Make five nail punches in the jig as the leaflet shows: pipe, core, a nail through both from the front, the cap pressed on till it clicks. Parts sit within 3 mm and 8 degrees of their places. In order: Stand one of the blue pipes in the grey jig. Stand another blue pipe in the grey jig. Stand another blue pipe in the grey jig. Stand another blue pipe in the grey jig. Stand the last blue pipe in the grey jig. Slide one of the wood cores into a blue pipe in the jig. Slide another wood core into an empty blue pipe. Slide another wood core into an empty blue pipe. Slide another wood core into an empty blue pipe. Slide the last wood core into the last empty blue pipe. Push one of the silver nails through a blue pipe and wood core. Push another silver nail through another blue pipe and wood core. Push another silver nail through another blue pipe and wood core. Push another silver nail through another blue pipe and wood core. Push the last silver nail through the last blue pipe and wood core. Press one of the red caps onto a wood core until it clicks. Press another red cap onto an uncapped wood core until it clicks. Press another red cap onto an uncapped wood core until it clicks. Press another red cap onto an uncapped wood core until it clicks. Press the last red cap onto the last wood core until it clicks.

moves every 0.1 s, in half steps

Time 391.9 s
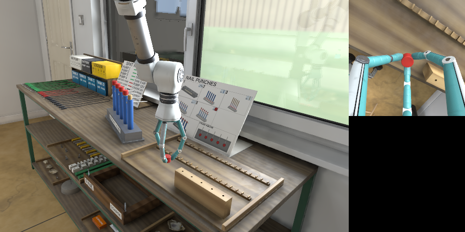C519 R496599450500600500568500427021t500485698i515509699m486509699e455451414

R434422604i478487491m522486491e492462509
R432424607t500515495m521487491e495474510
R433424608i479488491m520487491e495480512
R433426608t500514495e498488513
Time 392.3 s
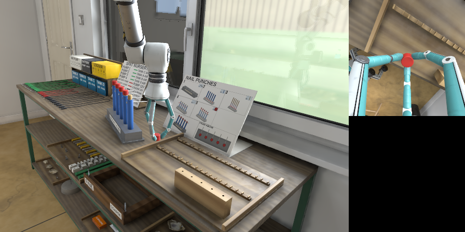C519 R486587468500600500568500427021t500484698i515509699m485509699e453443415

R433426608e499492517
R432426607e501500518
R432426607t500516495i478487491m522487491e503506522
R432424607t500517495i477487490m523487490e504512526
